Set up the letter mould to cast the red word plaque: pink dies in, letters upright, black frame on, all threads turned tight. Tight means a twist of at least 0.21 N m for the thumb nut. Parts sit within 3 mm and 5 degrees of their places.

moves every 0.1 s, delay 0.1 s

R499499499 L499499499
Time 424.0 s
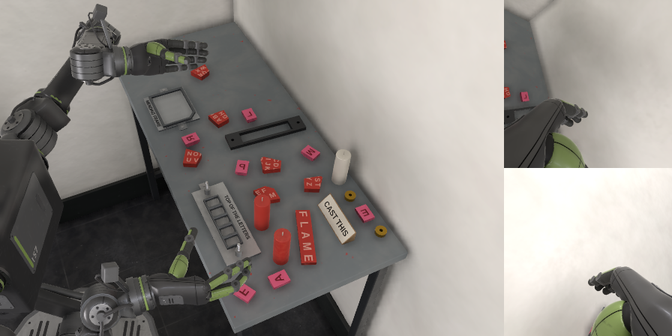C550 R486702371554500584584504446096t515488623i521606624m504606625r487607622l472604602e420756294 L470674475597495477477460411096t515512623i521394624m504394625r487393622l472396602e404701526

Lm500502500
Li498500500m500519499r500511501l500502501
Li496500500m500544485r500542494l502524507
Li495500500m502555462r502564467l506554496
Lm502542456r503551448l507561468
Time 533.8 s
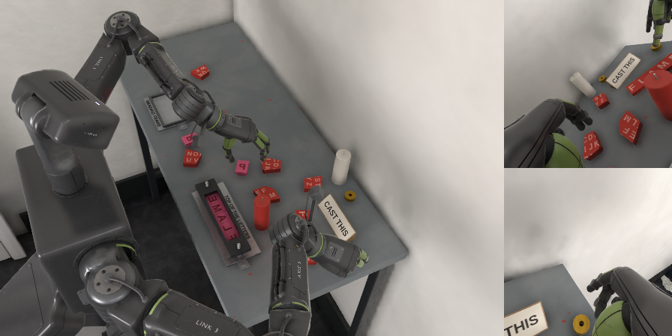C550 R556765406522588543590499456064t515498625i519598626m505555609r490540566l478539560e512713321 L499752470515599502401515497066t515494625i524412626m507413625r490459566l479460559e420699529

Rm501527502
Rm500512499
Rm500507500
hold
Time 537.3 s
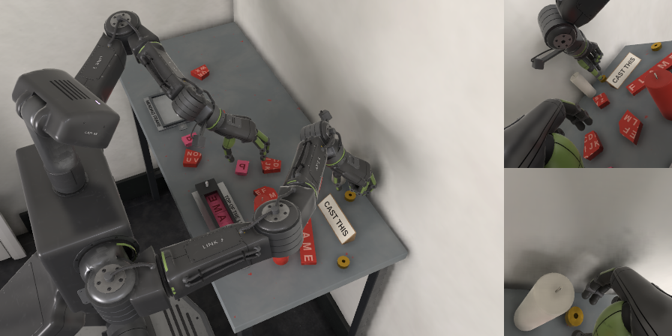C550 R566767456500600500599500489044t515517624i523576625m506576625r490540566l479539560e514710386 L498752470515599502401515497066t515494625i524412626m507413625r490459566l479460559e420699529

R500502499
R500506499
R500508500
R500508500
R500509499
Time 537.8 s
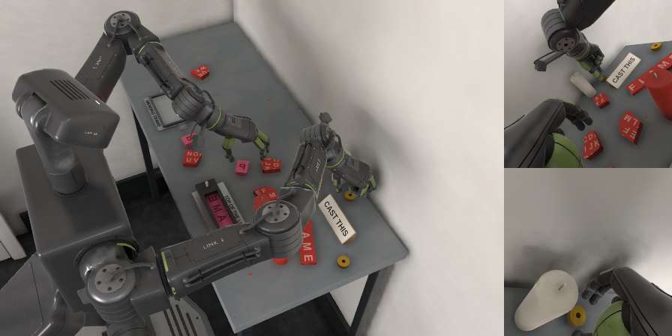C550 R566770456500600500599500489044t515517624i523576625m506576625r490540566l479539560e514711387 L498752470515599502401515497066t515494625i524412626m507413625r490459566l479460559e420699529

R499510498
R499508499
R500505499
hold
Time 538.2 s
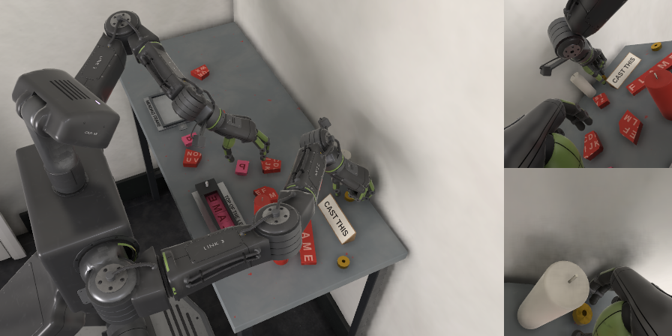C550 R566774457500600500599500489044t515517624i523576625m506576625r490540566l479539560e514714387 L498752470515599502401515497066t515494625i524412626m507413625r490459566l479460559e420699529

hold
Rt500506500i500495500m500494499
Rt500512500i500489500m500488499
Rt500512500i500489500m500488500
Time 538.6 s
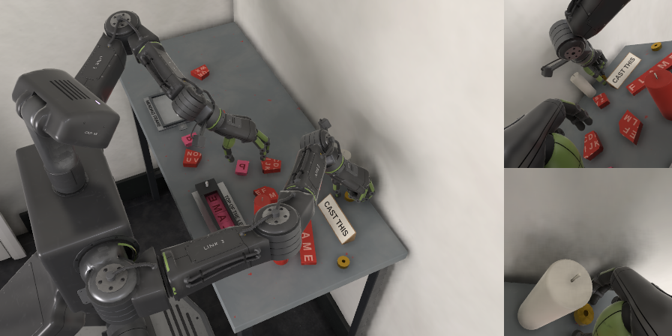C550 R566775457500600500599500489042t515518624i523575625m506575625r490540566l479539560e514714387 L498752470515599502401515497066t515494625i524412626m507413625r490459566l479460559e420699529

Rt500510500i500489500m500490500
Rt501505498i500499499m500499499r500500499l500500499
Rt502518494i499495498m500494496r500500497l500500497
Rt503530488i498490496m499489494
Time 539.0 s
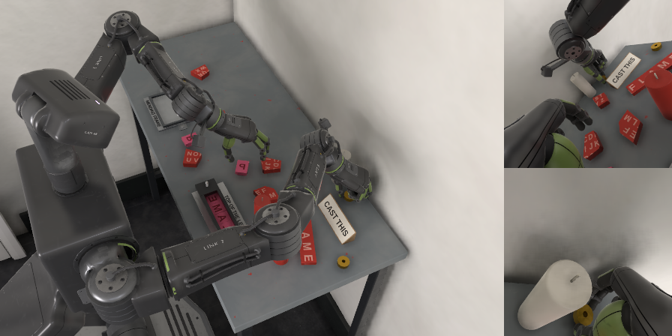C550 R566774457500600500599500489024t515526625i524565626m506565626r490540566l479539560e514714387 L498752470515599502401515497066t515494625i524412626m507413625r490459566l479460559e420699529

Ri498487496m499487494r500500497
Rt502528489i498484495m500485494r500500497l501501498
R499497499t502527490l501501498
R499495499r500500497l501501498
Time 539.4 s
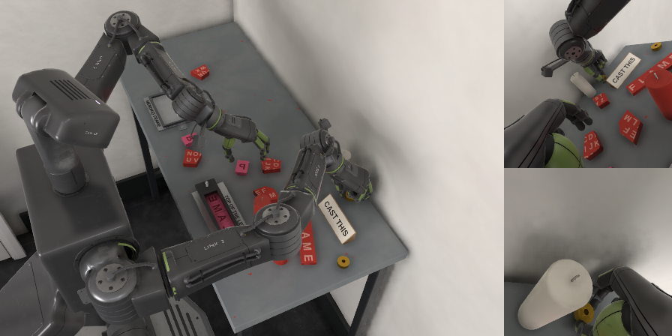C550 R566775457500600500599500489021t516530623i524567625m506566624r490540562l479540556e514714387 L498752470515599502401515497066t515494625i524412626m507413625r490459566l479460559e420699529

R499493498t502528489m499485494r500500497l500500498
R500492498e499492500
R500494499r500501497l500500498e499495502
hold
